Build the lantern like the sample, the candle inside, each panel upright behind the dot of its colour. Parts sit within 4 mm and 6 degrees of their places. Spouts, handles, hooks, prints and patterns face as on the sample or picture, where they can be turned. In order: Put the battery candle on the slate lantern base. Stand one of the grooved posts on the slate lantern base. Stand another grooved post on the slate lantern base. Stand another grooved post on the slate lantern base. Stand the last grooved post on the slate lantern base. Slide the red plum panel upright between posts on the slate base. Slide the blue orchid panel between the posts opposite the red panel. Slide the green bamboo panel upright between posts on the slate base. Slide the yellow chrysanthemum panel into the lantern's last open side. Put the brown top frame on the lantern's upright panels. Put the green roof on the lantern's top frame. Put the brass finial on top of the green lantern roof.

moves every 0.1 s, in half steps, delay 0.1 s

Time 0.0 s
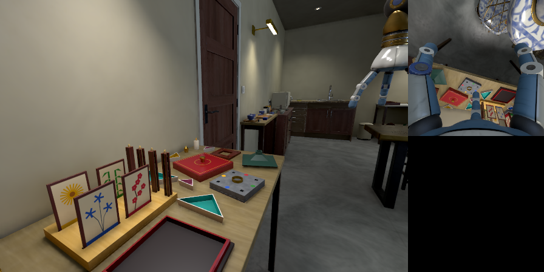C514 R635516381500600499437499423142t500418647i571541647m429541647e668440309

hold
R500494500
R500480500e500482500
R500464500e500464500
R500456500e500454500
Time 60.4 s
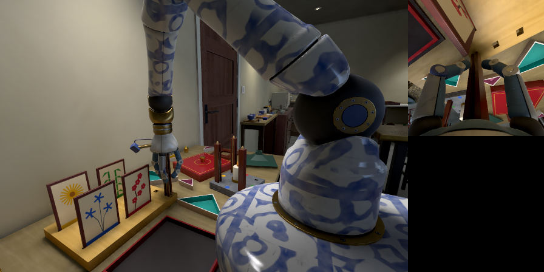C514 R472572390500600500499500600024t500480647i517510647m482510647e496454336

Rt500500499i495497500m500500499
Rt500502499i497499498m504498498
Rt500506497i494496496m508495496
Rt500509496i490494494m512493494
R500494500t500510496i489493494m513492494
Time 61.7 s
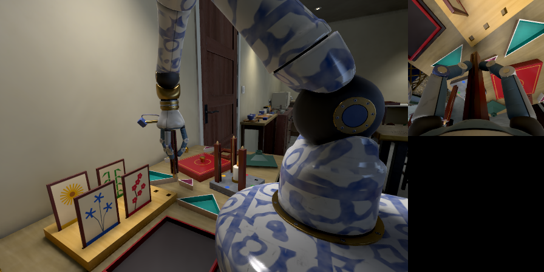C514 R480551400500600499519501598017t500483647i513507647m484509647e506447337

R570466569500554500500e502508529
R576470567500558500500m511491494
R583474559500560497500
R591476550500560497500
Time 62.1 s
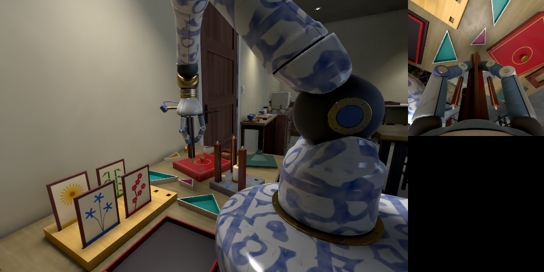C514 R496544415499600499556501583017t500483647i513507646m484509647e507448343

R597478538500562500500
R600480523500562500500t500508497i492495496m509492495
R604486509500560500500t500507497i493496496m508492495
R604494496500558497500
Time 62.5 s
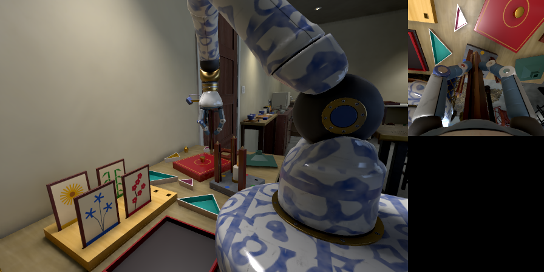C514 R513540422499600499584501555017t500483647i513507646m484509647e510447347

R604500486500558497500e511494504
R602512478500556497500i492495496m509492495e508498507
R598526473499554498500t500509496i491495495m510492494e508502514
R590544472499550498500i490494495m511491494e506508523
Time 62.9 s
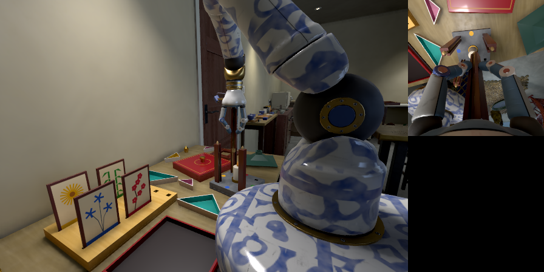C514 R535540419499600500599501515018t500483647i513507647m484509647e513446348

R576562473500544500500e499516534
R557574478502534499500e495522542
R536580487500522497500e496528547
R519570492499512498500e497528541
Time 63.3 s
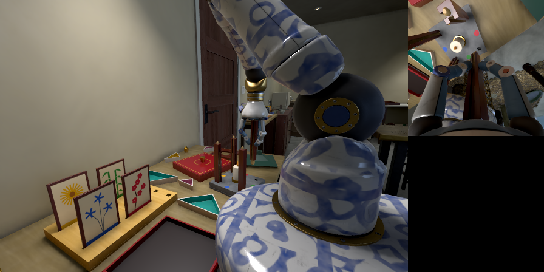C514 R552555413499600500598501481017t500483647i512507647m484509647e514450358

R508546497
R502522499
R500510500t500508496i492495495m509492495
Rt500507497i494496497m508493496
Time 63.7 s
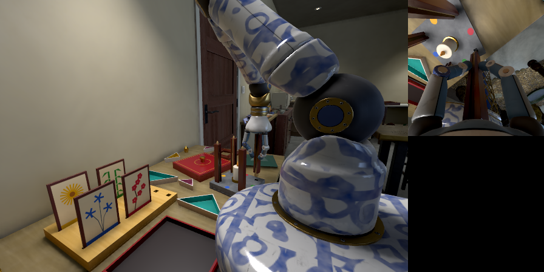C514 R554563413500600499598500478017t500483647i512507647m484509647e513453362

hold
hold
R498506501502498499500
R500512503503498498500
R500514503
